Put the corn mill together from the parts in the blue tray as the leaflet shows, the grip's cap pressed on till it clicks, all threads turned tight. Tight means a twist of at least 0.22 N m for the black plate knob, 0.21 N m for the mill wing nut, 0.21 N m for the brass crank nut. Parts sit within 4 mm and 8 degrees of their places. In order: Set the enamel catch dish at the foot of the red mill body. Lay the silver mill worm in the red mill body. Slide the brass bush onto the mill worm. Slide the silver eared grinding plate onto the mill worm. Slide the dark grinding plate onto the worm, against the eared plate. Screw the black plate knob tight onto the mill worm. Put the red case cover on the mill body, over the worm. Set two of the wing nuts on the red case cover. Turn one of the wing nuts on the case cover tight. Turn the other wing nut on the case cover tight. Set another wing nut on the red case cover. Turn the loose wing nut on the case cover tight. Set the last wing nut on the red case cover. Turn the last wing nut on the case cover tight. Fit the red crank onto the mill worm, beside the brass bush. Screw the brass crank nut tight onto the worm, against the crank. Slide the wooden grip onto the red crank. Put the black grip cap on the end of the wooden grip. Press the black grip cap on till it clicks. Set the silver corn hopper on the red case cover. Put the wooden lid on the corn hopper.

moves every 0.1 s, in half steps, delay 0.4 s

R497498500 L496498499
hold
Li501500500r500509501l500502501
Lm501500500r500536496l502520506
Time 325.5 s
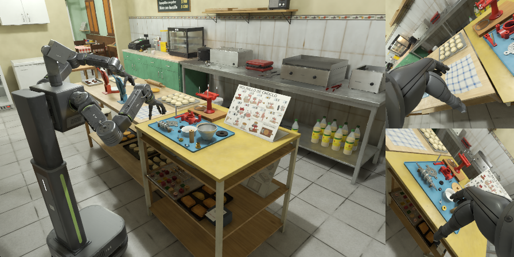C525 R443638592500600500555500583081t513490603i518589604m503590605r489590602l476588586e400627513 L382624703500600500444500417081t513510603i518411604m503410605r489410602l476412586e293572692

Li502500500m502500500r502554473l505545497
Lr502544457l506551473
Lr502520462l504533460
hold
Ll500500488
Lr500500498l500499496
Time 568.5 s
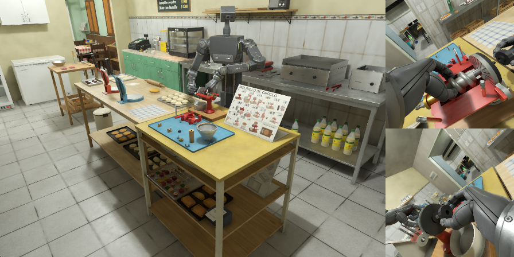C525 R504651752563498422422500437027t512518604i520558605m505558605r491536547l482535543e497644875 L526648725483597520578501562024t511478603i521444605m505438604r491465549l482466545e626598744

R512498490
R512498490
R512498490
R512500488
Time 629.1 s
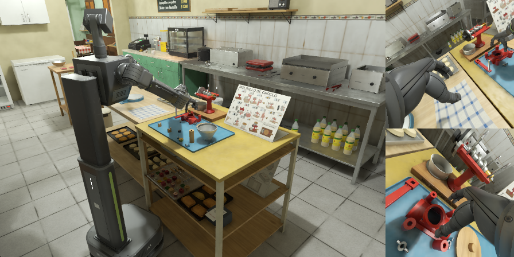C525 R493671695500600500578500562076t512495604i520584605m505584605r491534556l482533550e477619604 L409622734516596479419501442046t513490605i520431606m505431605r492466555l482467550e313585704

R500554496
R500544496
R500532496
R500524496
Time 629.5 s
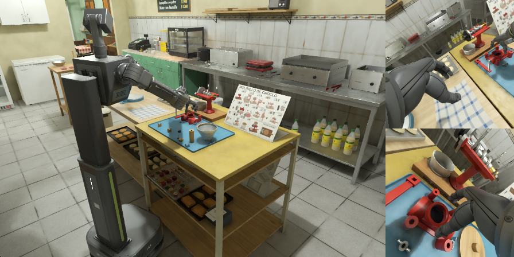C525 R492675695500600500578500562076t512495604i520584605m505584605r491534556l482533550e476621604 L409622734516596479419501442046t513490605i520431606m505431605r492466555l482467550e313585704

R500518498
R500512498
hold
hold
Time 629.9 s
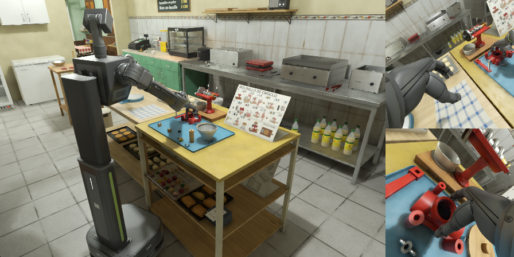C525 R492684695500600500578500562076t512495604i520584605m505584605r491534556l482533550e473623605 L409622735516596479419501442046t513490605i520431606m505431605r492466555l482467550e313585704

Rt500503500i500497500m500497500
Rt500505500i500495500m500495500
Rm500495500
Rt500504500i500496500m500495500
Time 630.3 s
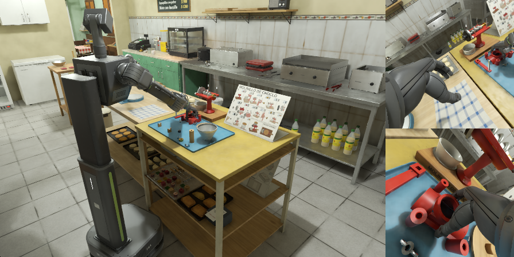C525 R492686695500600500578500562076t512495604i520584605m505584605r491534556l482533550e472624606 L409622734516596479419501442046t513490605i520431606m505431605r492466555l482467550e313585704

Rt500504500i500496500m500495500
Rt500505500i500496500m500495500
Ri500496500m500495500
Rt500504500i500496500m500495500
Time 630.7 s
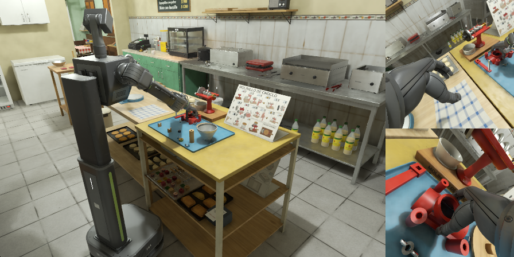C525 R492686695500600500578500562067t513499605i520579605m505579605r491534556l482533550e472624606 L409622734516596479419501442046t513490605i520431606m505431605r492466555l482467550e313585704

Rt500504500i500495500m501500500
R498498496t500501500i500501500m500501500
Rt501513499i499494500m500493499r500500499l500500499
Rt502527496i499487499m499485497r500500497l500500498
Rt503537491i498479497m500480495l501500498
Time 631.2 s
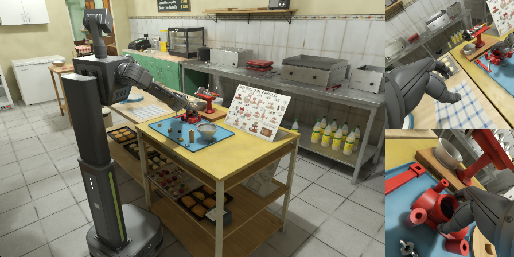C525 R493686695500600500578500562056t513505605i520573605m505573605r491534556l482533550e472624606 L410622735516596479419501442046t513490605i520431606m505431605r492466555l482467550e313585704

Ri499480498l501500498
Rt503538490i499478497m500478495r500500498l501501498
Rr500500498
R500496498r500500498l500500498
R498490498
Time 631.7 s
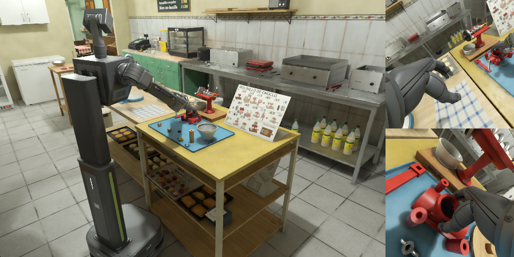C525 R492686695500600500578500562052t513508605i520572605m506572605r492534553l482533547e472624605 L410622734516596479419501442046t513490605i520431606m505431605r492466555l482467550e313585704

R498482498i498479497m499479495r500500498l500500498
R498468498e512486501
R500454498
R500440496r500501498l500501498
R500428496
R498434498
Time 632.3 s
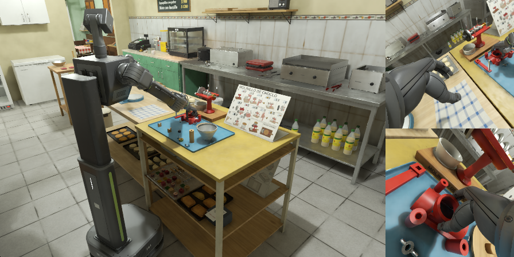C525 R492686695500600500578501562052t513507605i521572605m506572605r492533550l482533545e472624605 L410622735516596479419501442046t513490605i520431606m505431605r492466555l482467550e312585704

R498448498
R500468498
Rr500501499l500501500
hold
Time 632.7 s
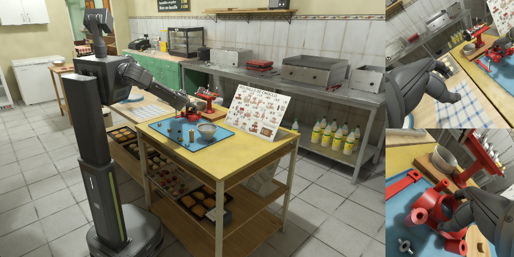C525 R492678695500600500578500562052t513507605i520572605m506572605r492534548l482534543e475621604 L410622735516596479419501442046t513490605i520431606m505431605r492466555l482467550e312585704

hold
hold
R503488490500502498500
R512482481500504498500
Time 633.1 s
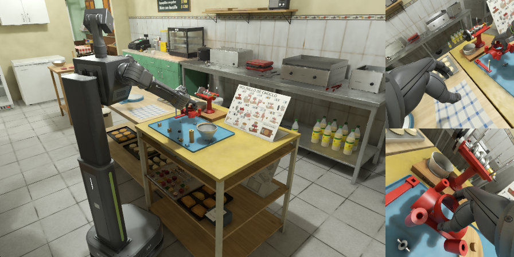C525 R493672695500600500578500562052t513507605i520572605m506572605r492535547l482535543e477620603 L410622735516596479419501442046t513490605i520431606m505431605r492466555l482467550e312585704

R529470464500508500500
R546460446500510500500
R562448427498514500500
R573440416498516500500e545470436
R579434409498518500500e547462432
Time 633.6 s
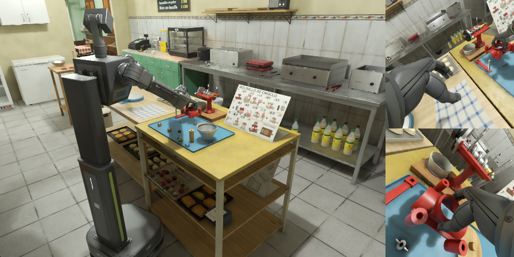C525 R493672694500600500579500562052t513507605i520572605m506572605r492535547l481535543e477620603 L410622735516596479419501442046t513490605i520431606m505431605r492466555l482467550e312585704

R581430407498518500500e542460430
R581430405498518500500e536460431
R581430405498518498500e534454431
R581430405498518498500e537440433
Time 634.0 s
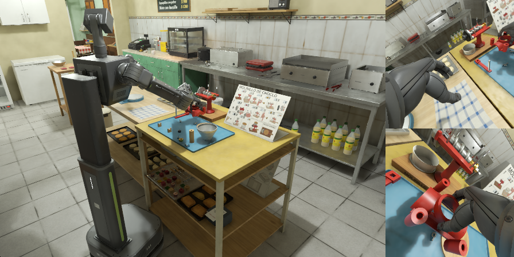C525 R502665684500600499583500556052t513507605i520572605m506572605r492535547l481535543e483617594 L410622735516596479419501442046t513490605i520431606m505431605r492466555l482467550e312585704

R583430405498518498500e533436435
R583432405498518500500e525442438
R581432407498518500500e517448442
R571436416498516500500e512456451
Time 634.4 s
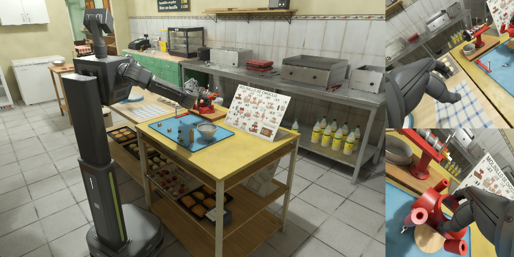C525 R518654667500600499589500546052t513507605i520572605m506572605r492535547l481535543e492608578 L410622734516596479419501442046t513490605i520431606m505431605r492466555l482467550e312585704

R562444425498514500500e509462461
R546456444498512500500
R529466462
R514478479
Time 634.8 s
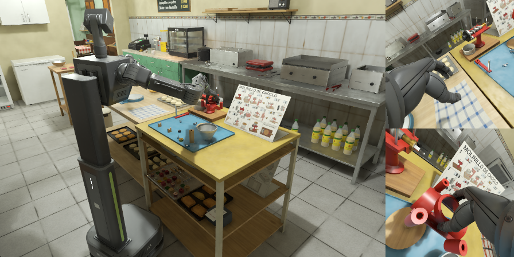C525 R530645653500600498592501538052t513507605i520572605m506572605r492535547l481535543e495600569 L410622734516596479419501442046t513490605i520431606m505431605r492466555l482467550e312585704

R505484490500502498500
hold
hold
R496492498
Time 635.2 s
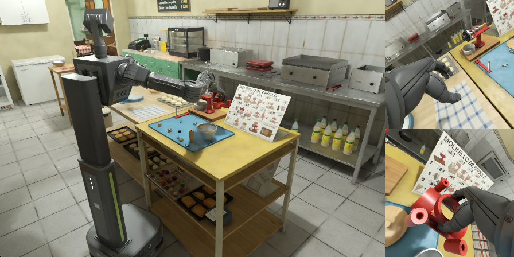C525 R540638643499600497595501531052t513507605i520572605m506572605r492535547l481535543e496595563 L410622734516596479419501442046t513490605i520431606m505431605r492466555l482467550e313585704

hold
hold
R494492498
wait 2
R494490498
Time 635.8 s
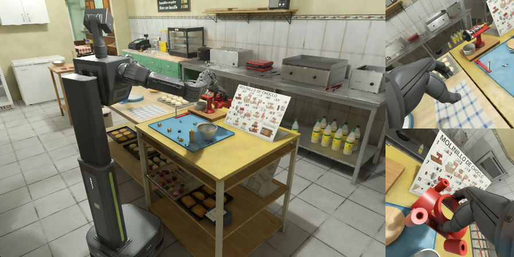C525 R541637642500600497595501531052t513507605i520572605m506572605r492535547l481535543e496595562 L410622734516596479419501442046t513490605i520431606m505431605r492466555l482467550e312585704

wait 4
B499500506
B498500517
R494492500 B497500529
B496500540
B495501550
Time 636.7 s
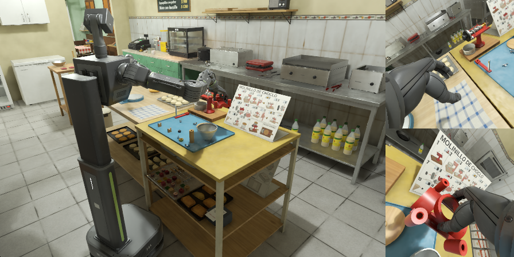C525 R540637642500600497595501531052t513507605i520572605m506572605r492535547l481535543e496594562 L410622734516596479419501442046t513490605i520431606m505431605r492466555l482467550e312585704

Rt501538489r500501500 B494501559
B493500566
B492500572
B492501575
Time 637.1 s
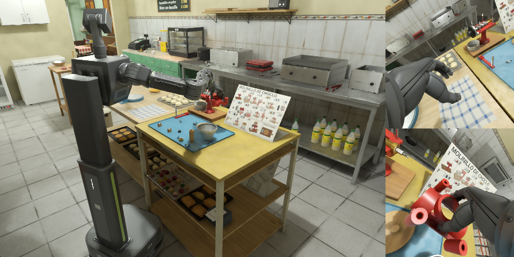C525 R535637655500600497592501538052t513507605i520572605m506572605r492535547l481535543e497595571 L398622736518597481424501435046t513490605i520431606m505431605r492466555l482467550e302585698

B492501577
B492500576
B492500574
B492500570
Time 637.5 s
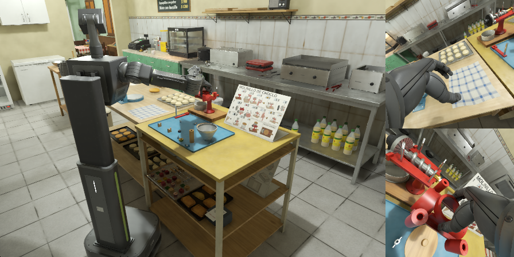C525 R517637684501600497583501556052t512507605i520572605m506572605r492536547l481535543e496595594 L366622737521596484438501421046t513490605i520431606m505431605r492466555l482467550e280585681

B493500564
Rt504538489 B494500555
B495501546
B496501536
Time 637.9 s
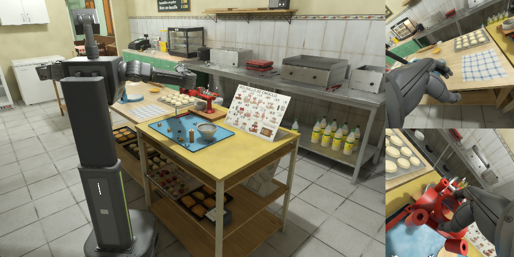C525 R488637712502600497568501573052t512507604i520572605m506572605r492536547l481535543e489595621 L330622729524596490458501409046t513490605i520431606m505431605r492466555l482467550e259585655

B498500525
B499500513
hold
hold
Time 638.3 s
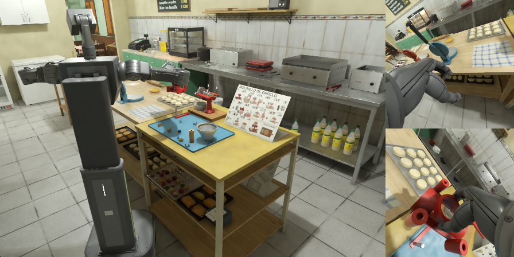C525 R464637728502600498554501584052t513507604i520572605m506572605r492536547l481535543e480595638 L304622718526596494474501403046t513490605i520431606m505431605r492466555l482467550e248585633

hold
hold
hold
hold
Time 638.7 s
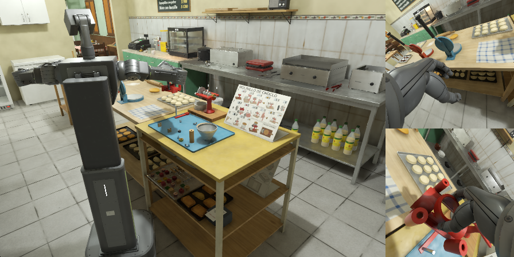C525 R456637733502600498550501586052t513507604i520572605m506572605r492536547l481535543e477595643 L297622714526596495479501402046t513490605i520431606m505431605r492466555l482467550e245585626

E491500
E468500
E436500
E403500
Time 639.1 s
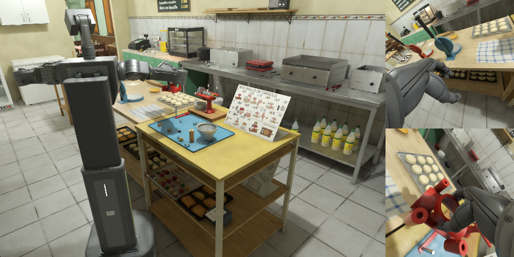C525 R457637732502600498550501586052t513507604i520572605m506572605r492536547l481535543e477595643 L298622714526596495479501402046t513490605i520431606m505431605r492466555l482467550e245585626

E377500
E361500
E358500
E368500
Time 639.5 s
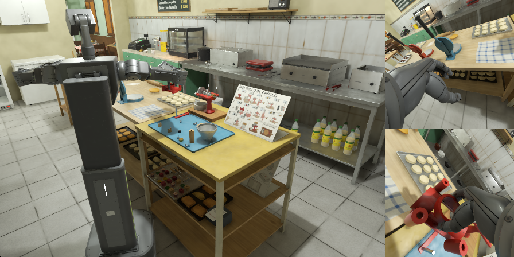C525 R457637733502600498550501586052t513507604i520572605m506572605r492536547l481535543e477595643 L298622714526596495479501402046t513490605i520431606m505431605r492466555l482467550e245585626

E391500
E425500
hold
hold
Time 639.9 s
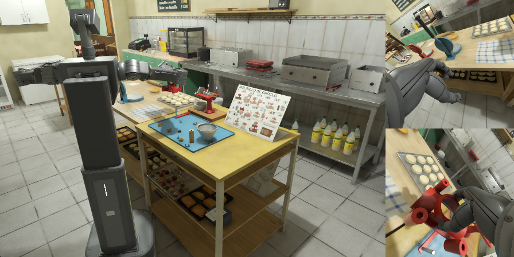C525 R457637733502600498550501586052t513507604i520572605m506572605r492536547l481535543e477595643 L298622714526596495479501402046t513490605i520431606m505431605r492466555l482467550e245585626

hold
hold
hold
Rt501538489i499480497
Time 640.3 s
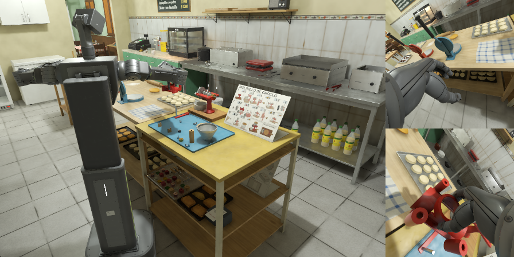C525 R457637732502600498550501586052t513507604i520572605m506572605r492536547l481535543e477595643 L298622714526596495479501402046t513490605i520431606m505431605r492466555l482467550e245585626

hold
R501490493
R508486489
R519480480500504500500
R538470469500506500500
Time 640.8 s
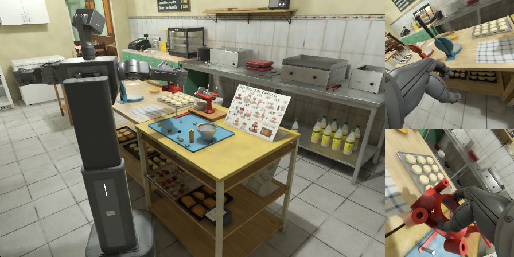C525 R457637733502600498550501586052t513507604i520572605m506572605r492536547l481535543e477595643 L298622714526596495479501402046t513490605i520431606m505431605r492466555l482467550e245585626

R557460456499508498500t504538489m498479494
R575452443499510498500
R587444435499512498500
R593440430499512498500
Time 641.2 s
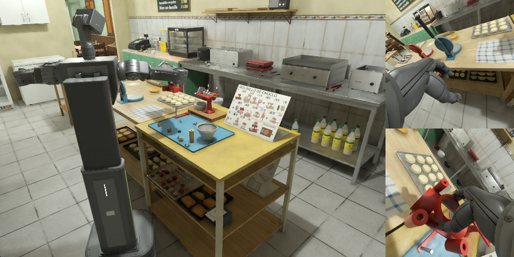C525 R459636731502600498551501586052t512507604i521571605m506572605r492536547l481535543e479593641 L298622714526596495479501402046t513490605i520431606m505431605r492466555l482467550e245585626

R596442431499514498500
R598442436499514498500
R605450446499516498500
R614458465499516498500
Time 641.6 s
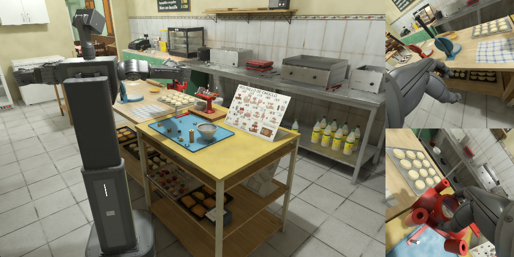C525 R470630724502600498555501583052t513507604i521572605m505572605r492536547l481535543e484587633 L298622714526596495479501402046t513490605i520431606m505431605r492466555l482467550e245585626

R619474484499518498500
R621490508499518498500
R616504527499518498500
R612514542499518498500
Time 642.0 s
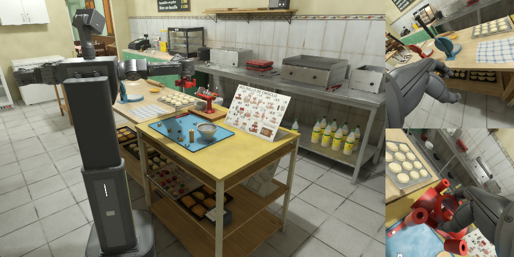C525 R486622714503600497562501579052t513507604i521572605m504572605r492536547l481535543e489575622 L298622714526596495479501402046t513490605i520431606m505431605r492466555l482467550e245585627

R602520548499518498500
R587520545498516496500
R568516537500512496500
R545510525500508496500
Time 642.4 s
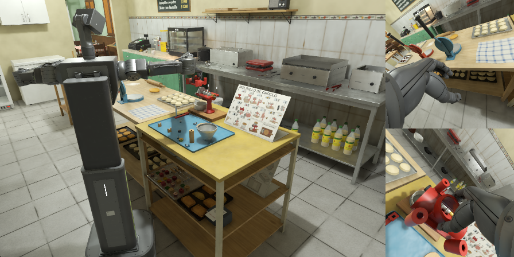C525 R509621715502600496570501571052t513507604i521572605m504571605r492536547l481535543e488578625 L298622714526596495479501402046t513490605i520431606m505431605r492466555l482467550e245585627

R525504515
hold
R500494500501502497500
hold
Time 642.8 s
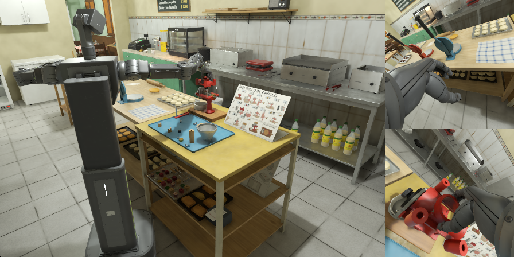C525 R525625723502600495576502565052t513507604i521572605m504572605r492536547l481535543e482586638 L298622714526597495479501402046t513490605i520431606m505431605r492466555l482467550e245585626

R496492497
Rt502538489m500480494
hold
hold
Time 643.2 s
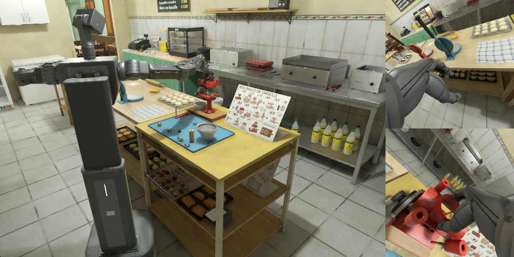C525 R527626724503600495577501563052t513507604i521572605m504571605r492536547l481535543e481586640 L298622714526596495479501402046t513490605i520431606m505431605r492466555l482467550e245585626

hold
R495490494
hold
R495490494
hold
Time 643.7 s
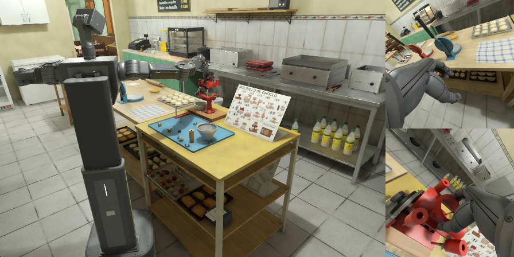C525 R527626725503600495577501563052t513507604i521572605m505572605r492536547l481535543e480587640 L298622714526596495479501402046t513490605i520431606m505431605r492466555l482467550e245585626

hold
hold
R493494494
R493500494499498498500
R493504494
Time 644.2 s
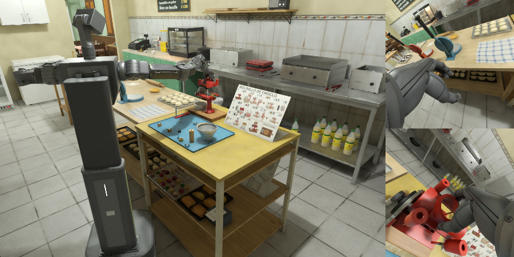C525 R527626725503600495577501563052t513507604i521572605m505572605r492536547l481535543e481587640 L298622714526596495479501402046t513490605i520431606m505431605r492466555l482467550e245585626

R496506495
R496506495
R496506495
R496506495
R496506495
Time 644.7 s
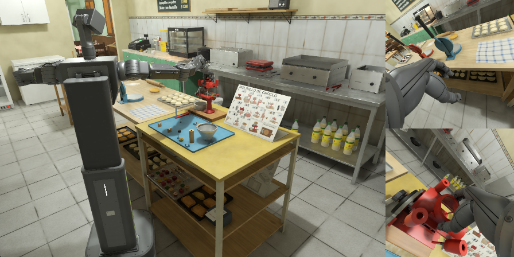C525 R527628725504600495577500564052t513507604i521572605m505572605r492536547l481535543e481587640 L298622714526596495479501402046t513490605i520431606m505431605r492466555l482467550e245585626

R496504495
R496504495
R496506495t501539489i498480497
R496506495
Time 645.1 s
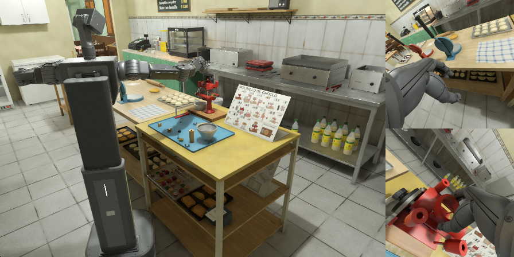C525 R527631725504600495577500564052t513507604i521572605m505572605r492536547l481535543e481588640 L298622714526596495479501402046t513490605i520431606m505431605r492466555l482467550e245585626

R496506495
R496506495
R496506495
R496506495
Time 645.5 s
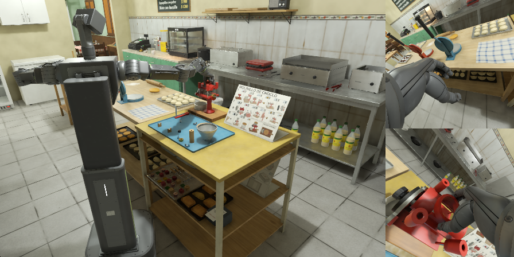C525 R527633725504600495577500564052t513507604i520572605m505572605r492536547l481535543e480589640 L298622714526596495479501402046t513490605i520431606m505431605r492466555l482467550e245585626

R497506493
R497506493
R497504495
R496504495
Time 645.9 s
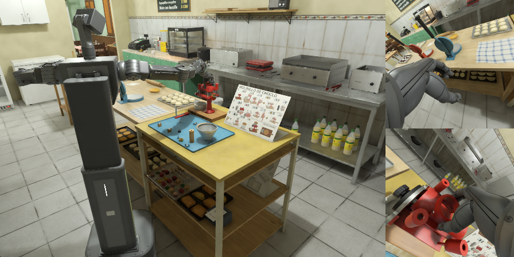C525 R527635725504600495577500564052t512507604i520572605m505572605r492536547l481535543e480589640 L298622714526596495479501402046t513490605i520431606m505431605r492466555l482467550e245585626

R496504495
R496506495
R496506495
R496506495
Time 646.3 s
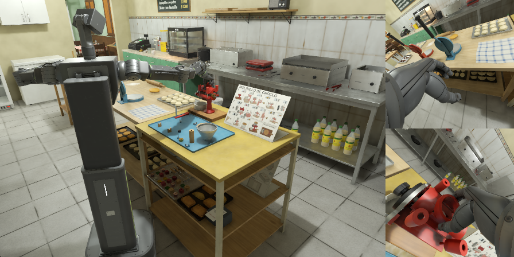C525 R527638725504600495577500564052t512507604i520572605m505572605r492536547l481535543e480590640 L298622714526596495479501402046t513490605i520431606m505431605r492466555l482467550e245585626

R496506495
R496506495499500498500t503538490
R497506495e495500509
R497506495e495500509
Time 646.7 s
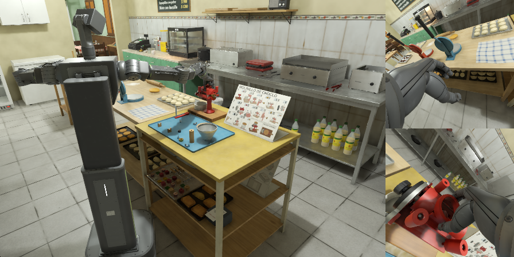C525 R527640725504600495577500564052t512507604i520572605m505572605r492536547l481535543e479591640 L298622714526596495479501402046t513490605i520431606m505431605r492466555l482467550e245585626

R497504495500500500500e495500509
R496504495
R496506495
R496506495
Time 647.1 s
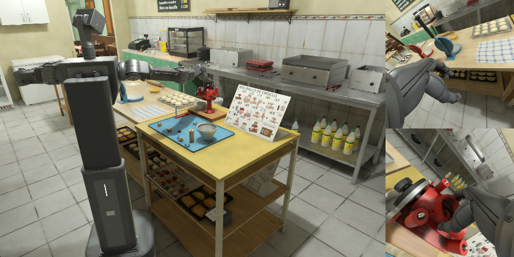C525 R527643725504600494577500564052t512507604i520572605m505572605r492536547l481535543e479592641 L298622714526596495479501402046t513490605i520431606m505431605r492466555l482467550e245585626

R498492496
R496492495
hold
hold
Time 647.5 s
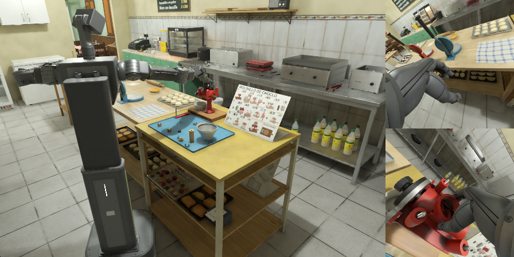C525 R527644725504600495577500564052t513507604i520572605m505572605r492536547l481535543e479592641 L298622714526596495479501402046t513490605i520431606m505431605r492466555l482467550e245585626

hold
hold
hold
R496492495501500502500
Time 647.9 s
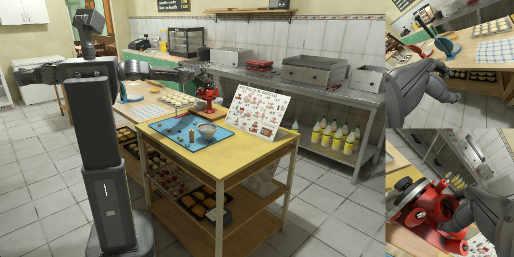C525 R527644725504600494577501564052t513507604i520572605m505572605r492536547l481535543e479592641 L298622714526596495479501402046t513490605i520431606m505431605r492466555l482467550e245585627

R496490495504500503500
R496488495504500505500
R496486495506500504500
R496490495506500504500
R496496495
R496502495504500503500
